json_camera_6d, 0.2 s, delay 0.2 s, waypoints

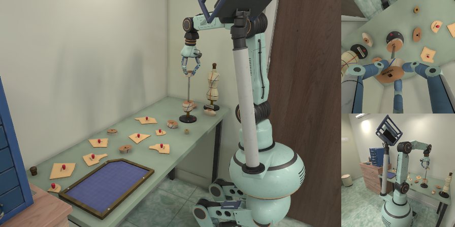R 96 -231 1406, -5 89 46, -100 -5 -2, 37, tips 0 -30 146, 16 9 143, -26 15 146. Base. Camera 631, 0 -92 -39
{"arm": {"position": [0.096, -0.231, 1.406], "rotation": [-0.001, 0.460, -0.888, -0.999, -0.048, -0.024], "gripper": 0.037, "thumb": [0.000, -0.030, 0.146], "index": [0.016, 0.009, 0.143], "middle": [-0.026, 0.015, 0.146]}, "base": [0.000, 0.000, 0.000]}

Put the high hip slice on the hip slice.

{"arm": {"position": [0.096, -0.217, 1.412], "rotation": [-0.004, 0.459, -0.888, -0.999, -0.045, -0.019], "gripper": 0.022, "thumb": [0.000, -0.021, 0.143], "index": [0.016, 0.009, 0.143], "middle": [-0.017, 0.005, 0.142]}, "base": [0.000, 0.000, 0.000]}
